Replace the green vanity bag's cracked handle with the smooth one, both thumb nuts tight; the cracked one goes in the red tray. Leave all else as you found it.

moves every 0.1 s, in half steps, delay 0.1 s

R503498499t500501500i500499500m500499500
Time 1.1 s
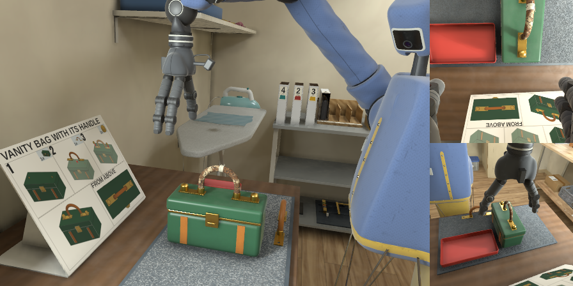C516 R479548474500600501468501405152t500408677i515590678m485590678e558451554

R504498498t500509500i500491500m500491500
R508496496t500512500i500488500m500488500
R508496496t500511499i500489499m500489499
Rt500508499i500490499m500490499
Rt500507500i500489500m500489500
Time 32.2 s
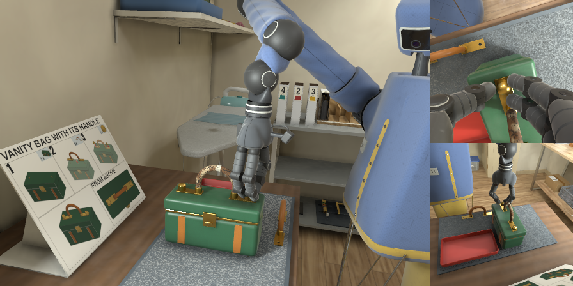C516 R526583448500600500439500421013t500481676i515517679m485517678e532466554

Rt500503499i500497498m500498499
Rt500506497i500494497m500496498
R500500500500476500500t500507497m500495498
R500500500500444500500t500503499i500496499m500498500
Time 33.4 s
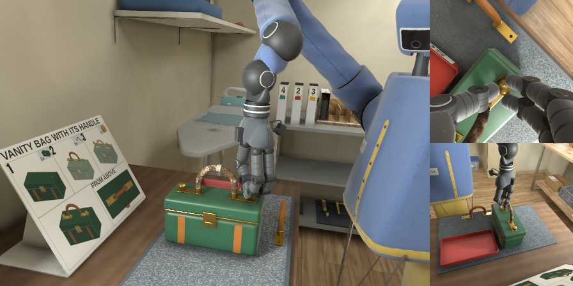C516 R525583448501600500548500412004t500486675i515514678m485511676e541456551

R501500499500494500500t500498501i500501500m500502501
R501500499t500496501i500502500m500504501
R501500499500516500500t500496500i500503499m500505500
R503500500500546500500i500502500e487514504
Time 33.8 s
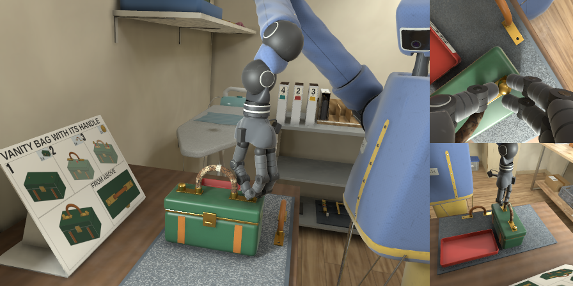C516 R525583448500600500559500419008t500484675i515517678m485512676e542455551

R504500499500572500500i500502500m500503500
R504498499500588500500
R504498499500596500500e476528507
R504498499501596499500t500499501i500501500m500502501
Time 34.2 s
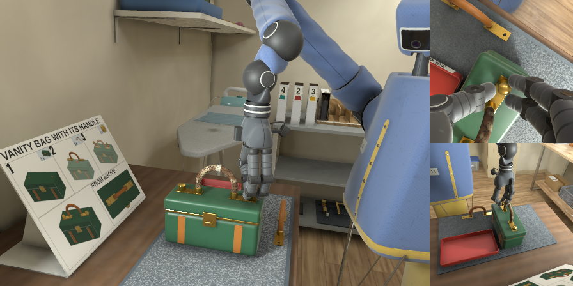C516 R525583448500600500513500401014t500481675i515519678m485516676e538460553

R506498497501594499500t500501502i500496501m500499502e479528504
R506500497500586500500i500496500
R506498497500568500500t500504501i500495500m500497501
R501498499501536499500t500502499i500498499m500499499
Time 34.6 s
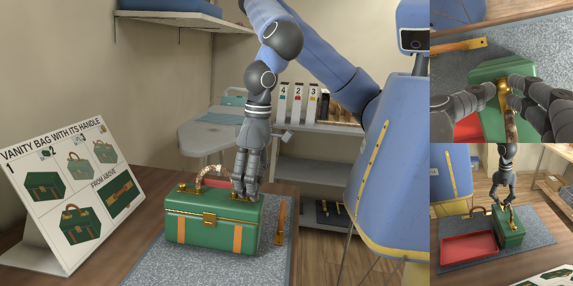C516 R526583448500600500445500416013t500481677i515517678m485517678e533465554

R500498497501510501500t500506497i500495498m500496498
R501498499501502501500t500508496i500493497m500494497
R501498499500490500500t500505498i500496499m500497499
R500500500500462500500m500499500e508488500
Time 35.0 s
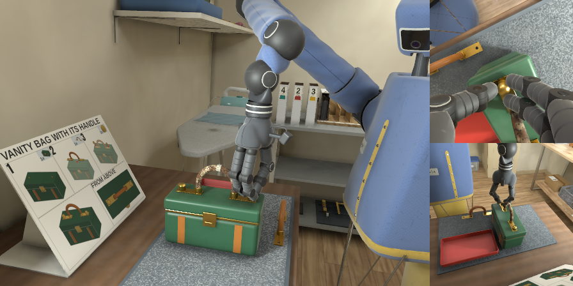C516 R526583448500600500432500427007t500484676i515515678m485513677e532467554

R500500500500434500500t500502500m500501501
R499500499500416500500
R499500499500408500500t500503499e521474493
R499500499500404503500i500496499
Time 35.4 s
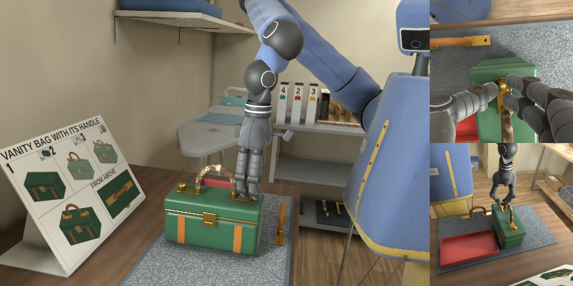C516 R526583448500600500470500404007t500484676i515515678m485512677e535463553

R499500499500406503500m500499500
R499500499500412500500i500495498e520478492
R499502499500422500500i500496499
R500500497500452500500t500501500i500498500
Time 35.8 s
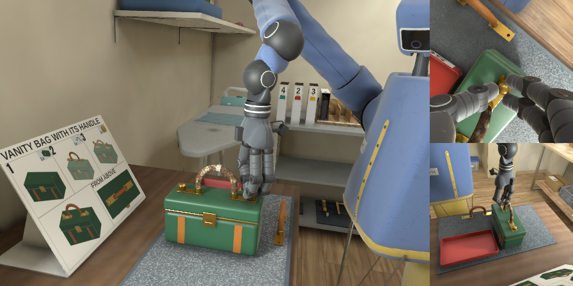C516 R525583448500600500540500408006t500485675i515515678m485512677e540457551

R501500499500484500500t500499500i500501500m500501500
Rt500498500i500502500m500502500
R501500499500504500500t500496500i500503500m500504500
R501500499500528500500t500496500i500503500m500504500e493506501
